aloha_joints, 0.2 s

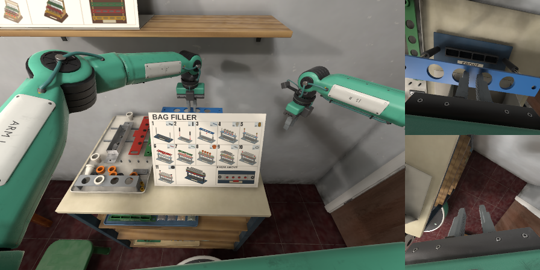R joints 89 61 -93 92 -91 86 -1, 616 -418 158, 1 0 -100, 53 -85 0, 27. L joints 101 2 -114 55 -67 77 41, 729 -10 180, 0 -1 -100, -11 -99 1, 14. Torso joints 657. Base. Camera 137 -9 628, 69 -6 -72, -8 -100 0
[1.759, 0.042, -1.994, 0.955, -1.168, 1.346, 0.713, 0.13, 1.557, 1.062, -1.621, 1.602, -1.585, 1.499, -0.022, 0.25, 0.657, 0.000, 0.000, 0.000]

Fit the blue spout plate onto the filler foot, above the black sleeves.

[1.751, 0.042, -1.996, 0.956, -1.172, 1.338, 0.714, 0.00, 1.557, 1.062, -1.621, 1.602, -1.585, 1.499, -0.022, 0.25, 0.657, 0.000, 0.000, 0.000]
